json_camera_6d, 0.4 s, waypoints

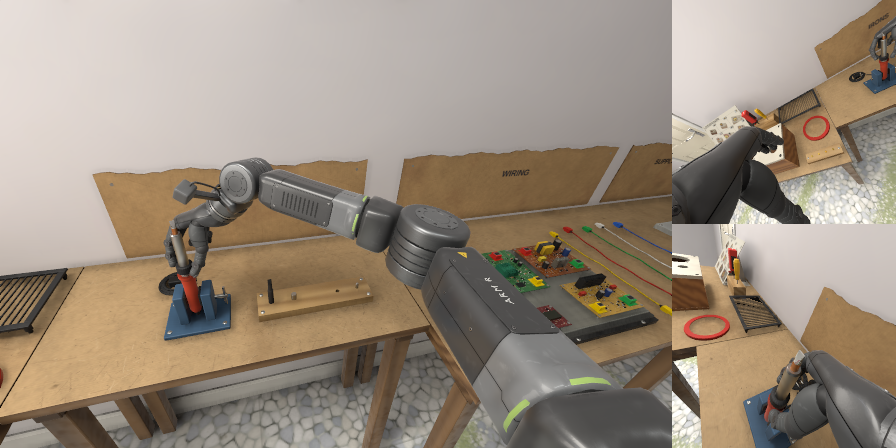R -289 78 587, -24 94 23, -84 -32 43, 36, tips 15 21 125, 24 72 125, 7 72 126, -10 40 65, -22 39 57. L -537 139 41, -5 84 54, 51 49 -71, 96, tips 15 12 123, 21 -106 124, 4 -106 125, -13 -107 122, -28 -104 102. Base. Head -31 28. Camera 559, 5 -84 -54
{"right": {"position": [-0.289, 0.078, 0.587], "rotation": [-0.479, 0.091, -0.873, -0.845, -0.319, 0.430], "gripper": 0.036, "thumb": [0.015, 0.021, 0.125], "index": [0.024, 0.072, 0.125], "middle": [0.007, 0.072, 0.126], "ring": [-0.010, 0.040, 0.065], "little": [-0.022, 0.039, 0.057]}, "left": {"position": [-0.537, 0.139, 0.041], "rotation": [0.859, -0.242, 0.452, 0.510, 0.490, -0.707], "gripper": 0.096, "thumb": [0.015, 0.012, 0.123], "index": [0.021, -0.106, 0.124], "middle": [0.004, -0.106, 0.125], "ring": [-0.013, -0.107, 0.122], "little": [-0.028, -0.104, 0.102]}, "base": [0.000, 0.000, 0.000], "head": [-0.538, 0.490]}

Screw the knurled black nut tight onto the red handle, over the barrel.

{"right": {"position": [-0.290, 0.078, 0.586], "rotation": [-0.317, 0.142, -0.938, -0.930, -0.240, 0.278], "gripper": 0.036, "thumb": [0.015, 0.022, 0.125], "index": [0.024, 0.072, 0.125], "middle": [0.007, 0.071, 0.126], "ring": [-0.010, 0.040, 0.065], "little": [-0.021, 0.039, 0.060]}, "left": {"position": [-0.537, 0.139, 0.041], "rotation": [0.859, -0.242, 0.452, 0.510, 0.489, -0.707], "gripper": 0.096, "thumb": [0.015, 0.012, 0.123], "index": [0.021, -0.106, 0.124], "middle": [0.004, -0.106, 0.125], "ring": [-0.013, -0.107, 0.122], "little": [-0.028, -0.104, 0.102]}, "base": [0.000, 0.000, 0.000], "head": [-0.537, 0.490]}
